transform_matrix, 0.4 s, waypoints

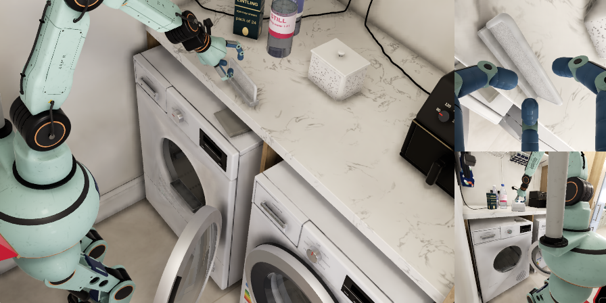R 567 -31 1068, 65 -9 -75, 25 -91 32, 36, tips 0 -22 132, 29 17 146, -20 11 133. Camera -324 -1102 2201, 43 52 -74, 80 -60 4
matrix: 0.715 0.252 0.652 0.567 0.401 -0.912 -0.087 -0.031 0.572 0.324 -0.753 1.068; gripper: 0.036; thumb: 0.000 -0.022 0.132; index: 0.029 0.017 0.146; middle: -0.020 0.011 0.133

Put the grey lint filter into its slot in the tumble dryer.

matrix: 0.715 0.251 0.652 0.598 0.400 -0.912 -0.089 -0.044 0.572 0.325 -0.753 1.028; thumb: 0.000 -0.022 0.133; middle: -0.019 0.011 0.132
